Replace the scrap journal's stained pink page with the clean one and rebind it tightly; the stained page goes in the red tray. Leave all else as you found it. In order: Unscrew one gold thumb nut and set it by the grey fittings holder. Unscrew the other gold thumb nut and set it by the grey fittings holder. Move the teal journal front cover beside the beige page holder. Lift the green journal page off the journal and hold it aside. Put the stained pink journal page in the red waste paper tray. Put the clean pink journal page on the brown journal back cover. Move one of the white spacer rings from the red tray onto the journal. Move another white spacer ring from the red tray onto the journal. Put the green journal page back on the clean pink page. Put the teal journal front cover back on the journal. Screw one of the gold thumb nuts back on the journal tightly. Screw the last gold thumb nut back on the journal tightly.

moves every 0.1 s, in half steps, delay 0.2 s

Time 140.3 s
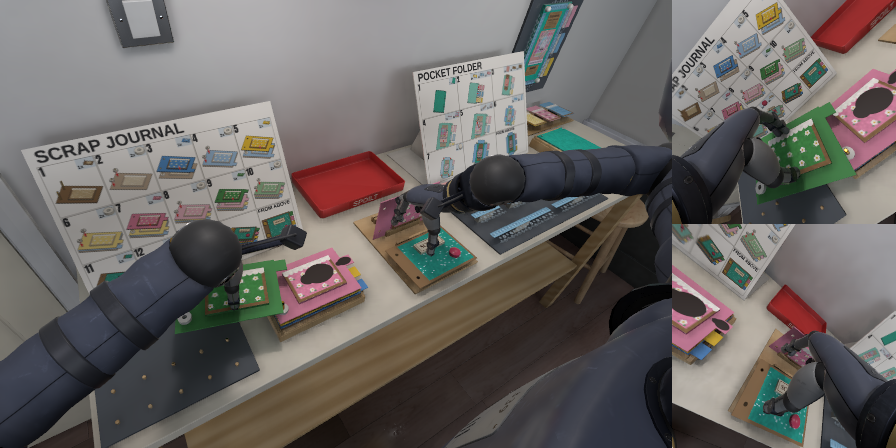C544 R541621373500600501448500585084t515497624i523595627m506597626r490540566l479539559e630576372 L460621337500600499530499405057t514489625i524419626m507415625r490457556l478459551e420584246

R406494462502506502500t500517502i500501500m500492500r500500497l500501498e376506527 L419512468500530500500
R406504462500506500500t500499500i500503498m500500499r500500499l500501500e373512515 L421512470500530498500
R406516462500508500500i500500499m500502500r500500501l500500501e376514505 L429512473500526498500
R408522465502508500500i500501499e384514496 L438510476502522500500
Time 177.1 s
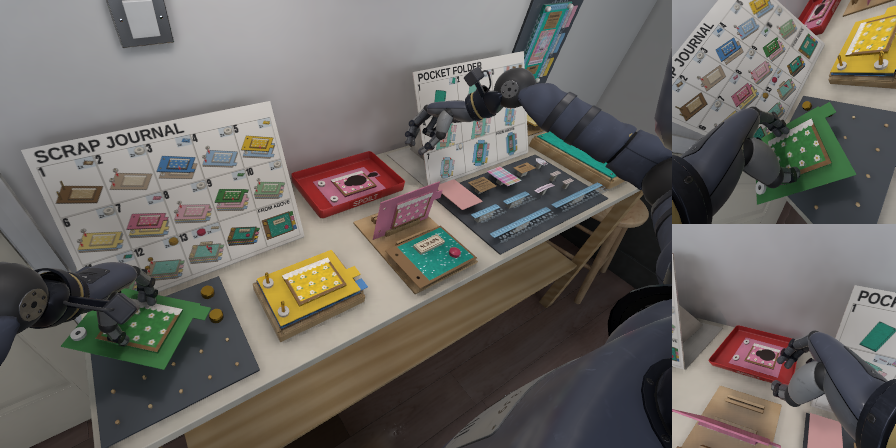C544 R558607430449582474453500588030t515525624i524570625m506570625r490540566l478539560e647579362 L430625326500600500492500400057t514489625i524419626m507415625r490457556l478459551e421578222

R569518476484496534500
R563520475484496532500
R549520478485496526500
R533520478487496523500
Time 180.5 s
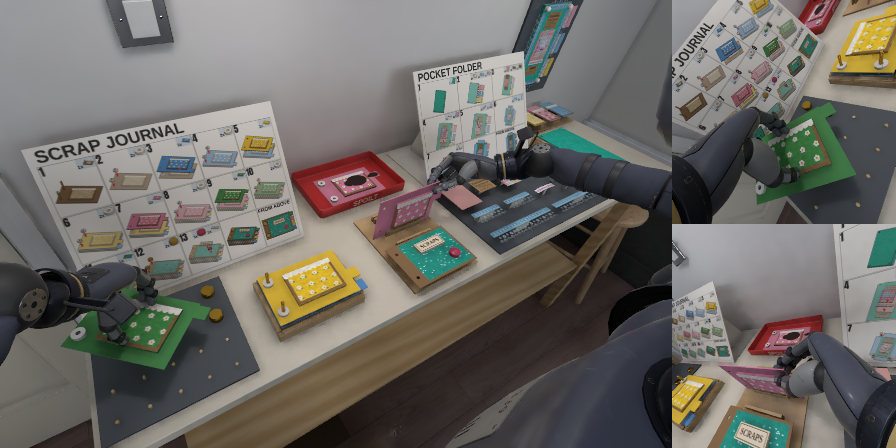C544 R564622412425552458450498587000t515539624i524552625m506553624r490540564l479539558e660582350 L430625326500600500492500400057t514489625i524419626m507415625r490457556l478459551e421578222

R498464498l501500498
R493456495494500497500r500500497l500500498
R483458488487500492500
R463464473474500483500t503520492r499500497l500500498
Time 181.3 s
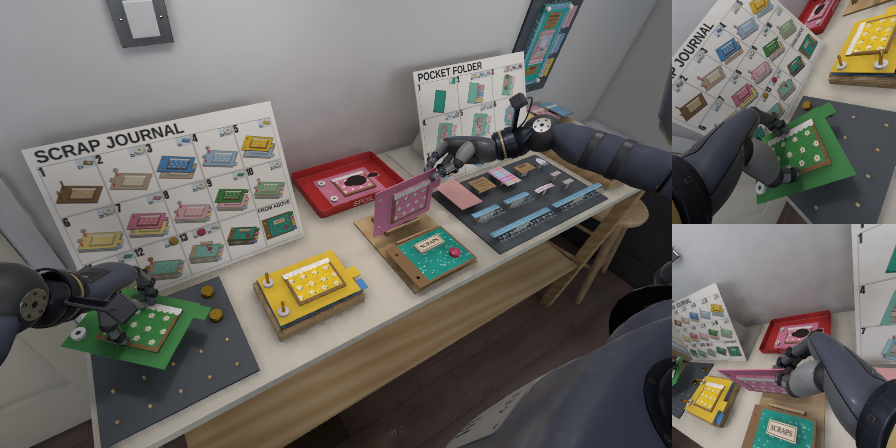C544 R555609405433552448452524585000t514540624i524551625m505553624r490540558l479540553e655579355 L430625326500600500492500400057t514489625i524419626m507415625r490457556l478459551e421578223

R418508444441508457500m500492496r499501499l500501499
R416518444441506457500e402504561
R418524442441506459500e395502556
R418528442441506459500r500501499
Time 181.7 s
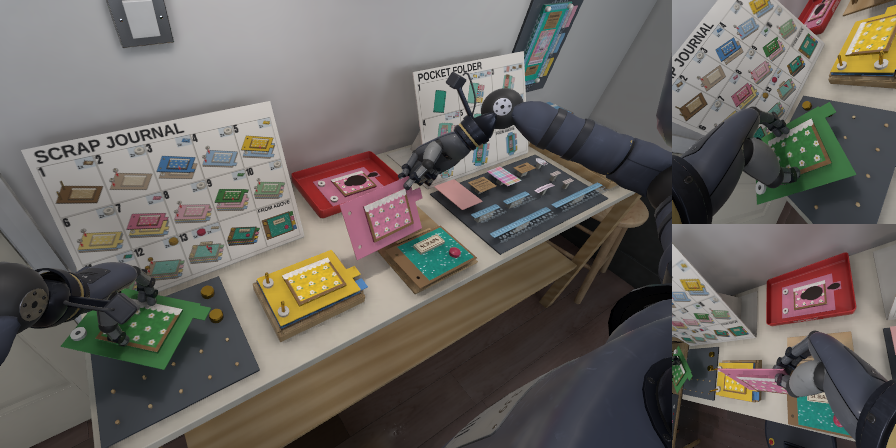C544 R538609393445544430472570566000t514540624i524551625m505553624r490542557l478541552e637581368 L430625326500600500492500400057t514489625i524419626m507415625r490457556l478459551e421578223

R422534442443506459500
R430534447448506464500
R441530455455504468500
R458522467468502478500
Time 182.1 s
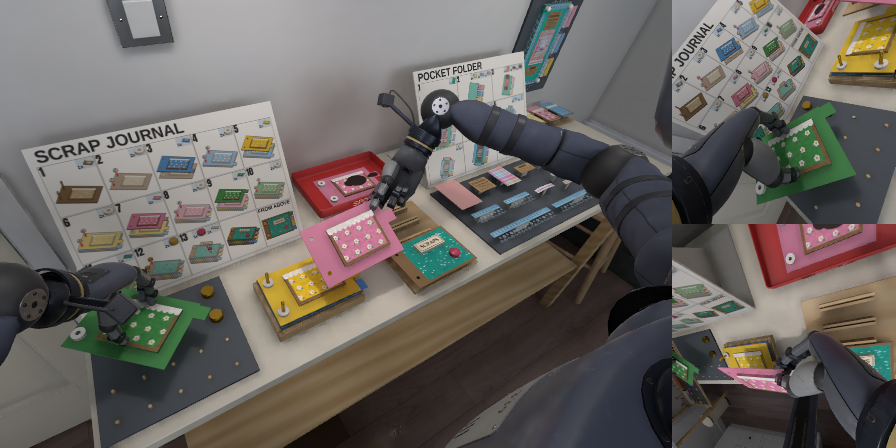C544 R522615380452526416500595530000t514540624i524551625m506553624r490542556l478541551e615583376 L430625326500600500492500400057t514489625i524419626m507415625r490457556l478459551e421578223

R472516479480502485500
R489508491
hold
R500498500
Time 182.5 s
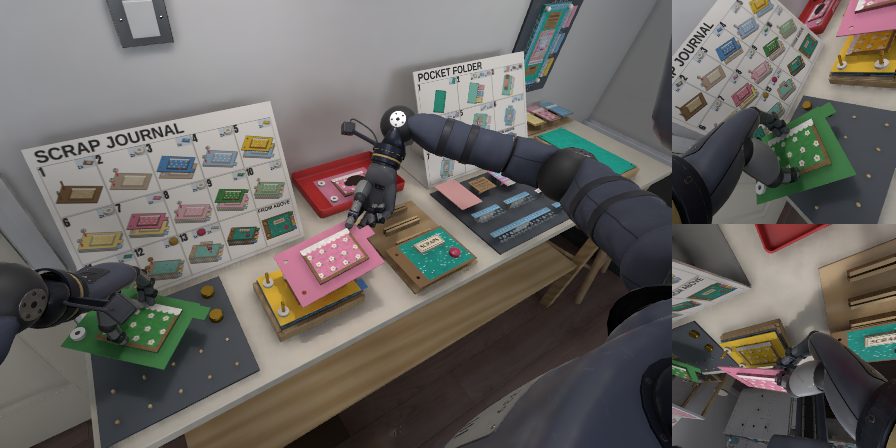C544 R513619373454515413515598509000t514540624i524551625m506553624r490542556l478541551e604586377 L430625326500600500492500400057t514489625i524419626m507415625r490457556l478459551e421578223

hold
hold
hold
R498502500498500500500
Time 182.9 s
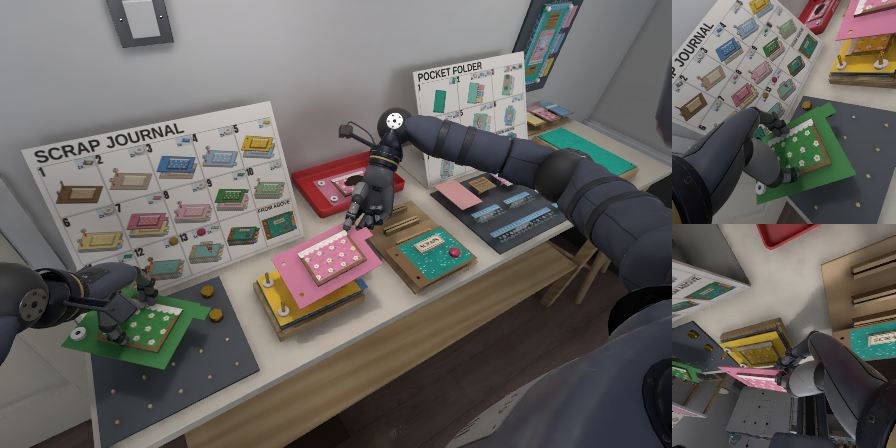C544 R513619373454515413515598509000t514540624i524551625m506553624r490542556l478541551e605586377 L430625326500600500492500400057t514489625i524419626m507415625r490457556l478459551e421578223

R492504501496502498500
R484510500495502495500
R476512499495500495500
R474514499495500495500
R474514499495502495500
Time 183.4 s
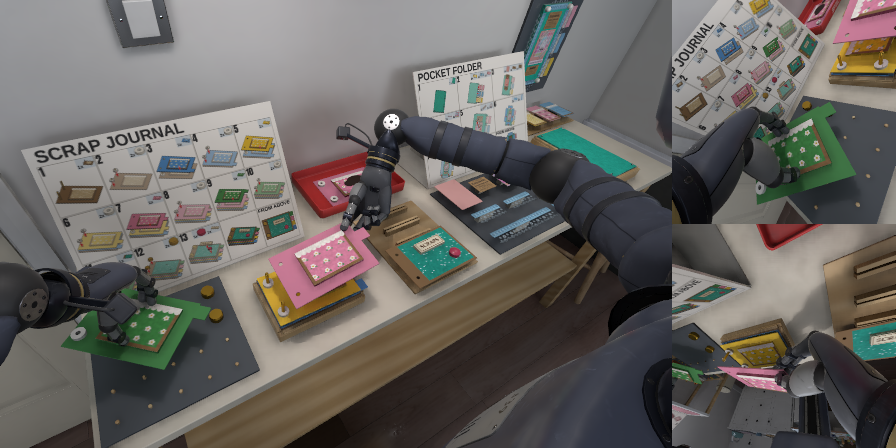C544 R511620373453514413517598506000t514540624i524551625m506553624r490542556l478541551e600587377 L430625326500600500492500400057t514489625i524419626m507415625r490457556l478459551e421578222

R480512500495502495500
R486510498497502496500
R494510499
R500512500
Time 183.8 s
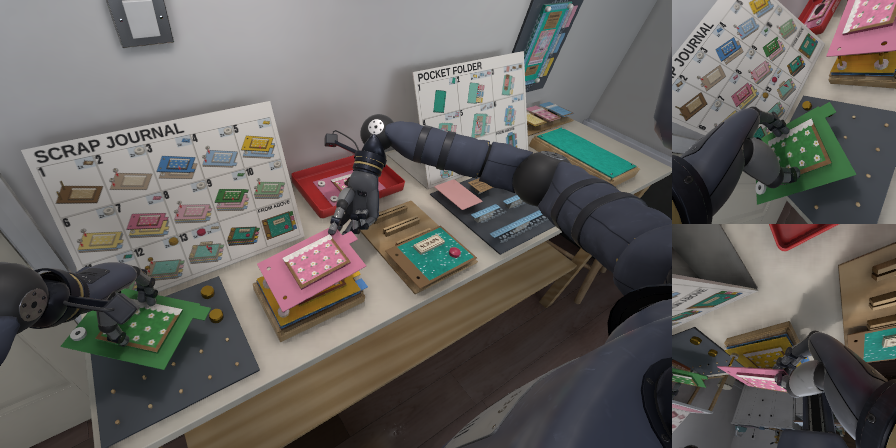C544 R506623373453512413521598502000t514540624i524551625m506553624r490542556l478541551e594588376 L430625326500600500492500400057t514489625i524419626m507415625r490457556l478459551e421578222

R500512500
R500514500
R500512500
hold
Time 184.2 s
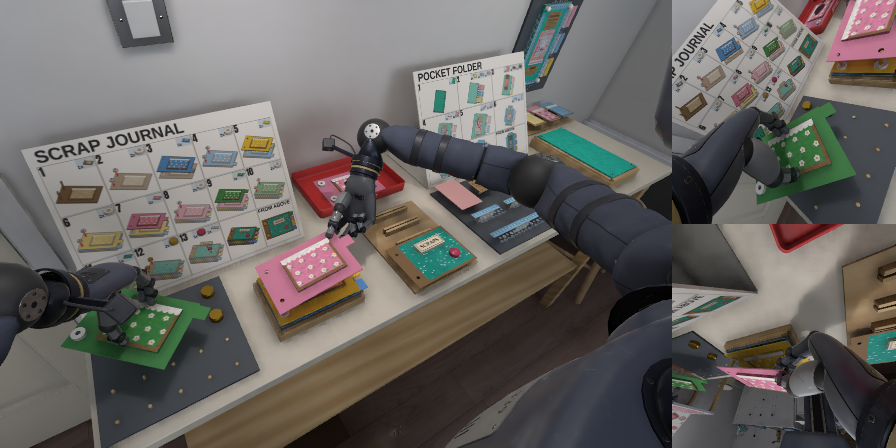C544 R505626373453512413522598502000t514540624i524551625m506553624r490542556l478541551e594589376 L430625326500600500492500400057t514489625i524419626m507415625r490457556l478459551e421578222

R500502500
hold
hold
hold
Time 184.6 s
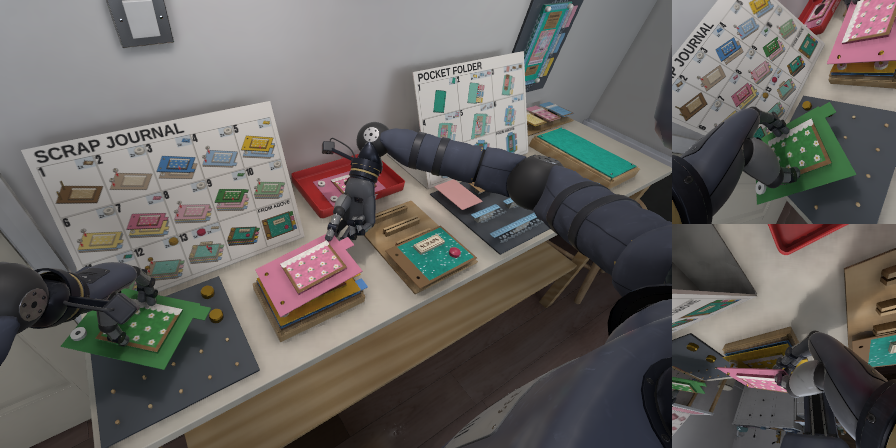C544 R505627373453512413521598502000t514540624i524551625m506553624r490542556l478541551e594590376 L430625326500600500492500400057t514489625i524419626m507415625r490457556l478459551e421578222

hold
R502498500
hold
R500500502
R498500500
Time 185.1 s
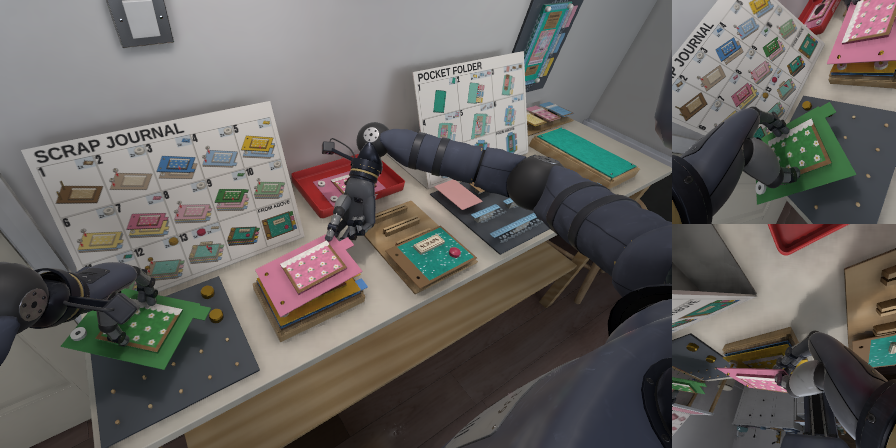C544 R505627373453512413521598502000t514540624i524551625m506553624r490542556l478541551e594590376 L430625326500600500492500400057t514489625i524419626m507415625r490457556l478459551e421578222

hold
R500500498
R500500496
R502500498
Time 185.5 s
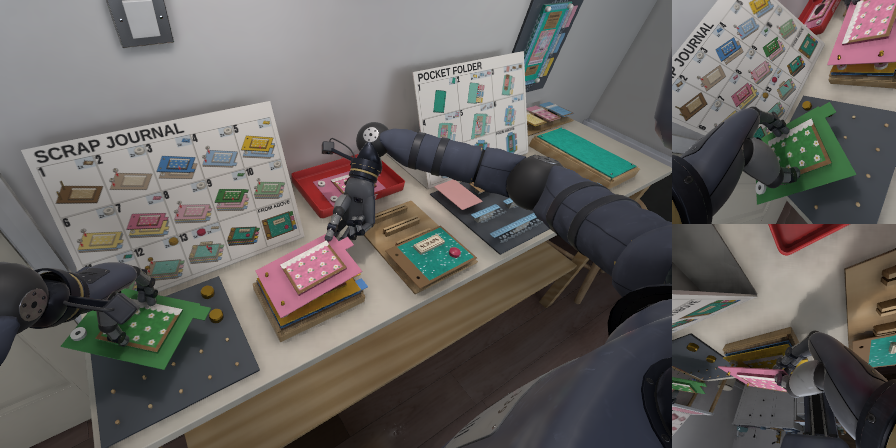C544 R505627373453512413522598502000t514540624i524551625m506553624r490542556l478541551e594590376 L430625326500600500492500400057t514489625i524419626m507415625r490457556l478459551e421578222

hold
hold
R502500502
hold
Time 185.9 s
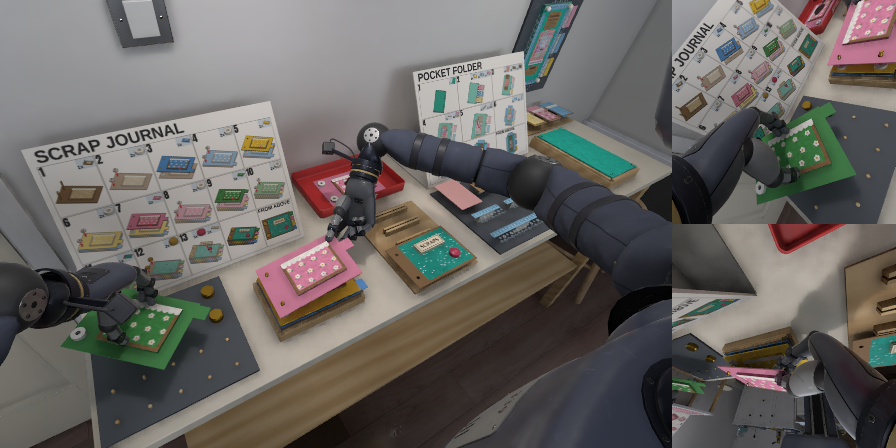C544 R505627373453512413522598502000t514540624i524551625m506553624r490542556l478541551e594590376 L430625326500600500492500400057t514489625i524419626m507415625r490457556l478459551e421578223

R500500500
hold
R498502500
hold
hold
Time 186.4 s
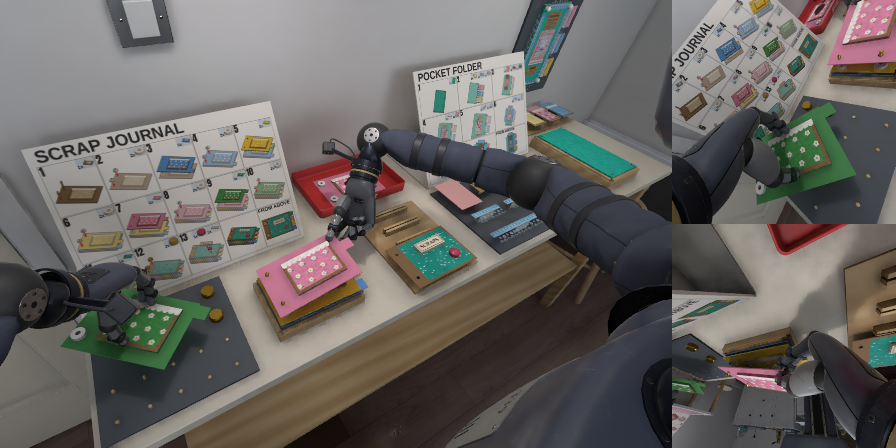C544 R505627373453512413521598502000t514540624i524551625m506553624r490542556l478541551e594590376 L430625326500600500492500400057t514489625i524419626m507415625r490457556l478459551e421578222

hold
hold
hold
R502502500
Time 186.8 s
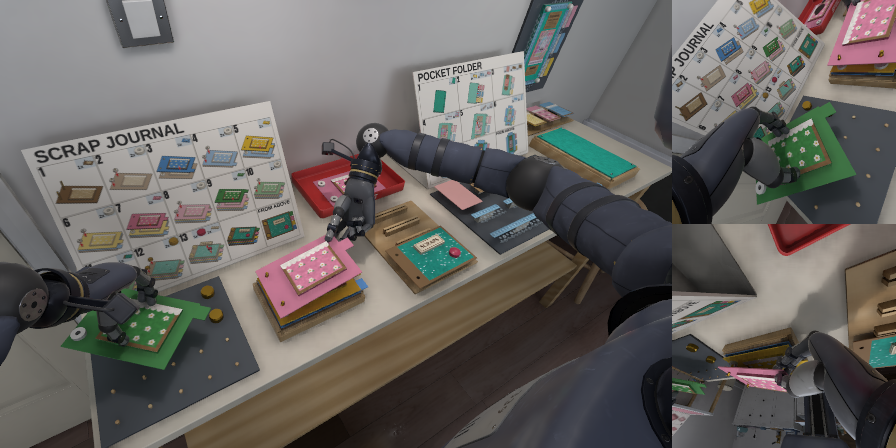C544 R505627373453512413522598502000t514540624i524551625m506553624r490542556l478541551e594590376 L430625326500600500492500400057t514489625i524419626m507415625r490457556l478459551e421578223

R502506500e502498500
R500512500e498500500
R500514500t504520492e496502500
R500512498
R500508498
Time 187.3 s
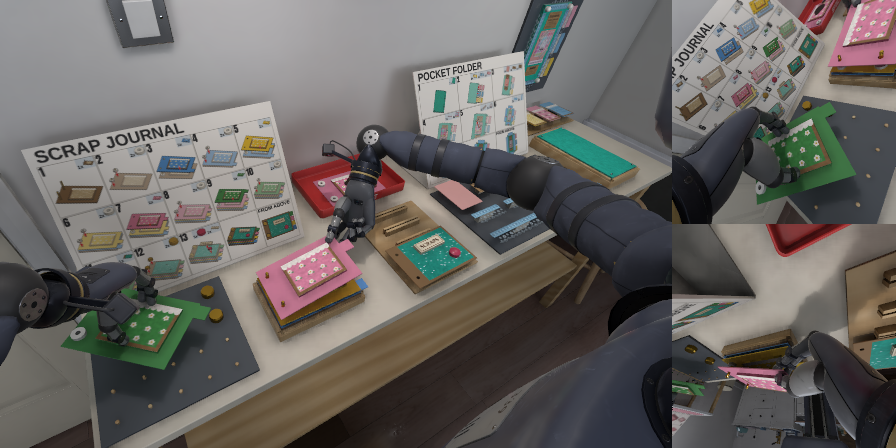C544 R505629373453512413521598502000t514540624i524551625m506553624r490542556l478541551e593590376 L430625326500600500492500400057t514489625i524419626m507415625r490457556l478459551e421578222

hold
hold
hold
Rt502510497i498494498m500496498
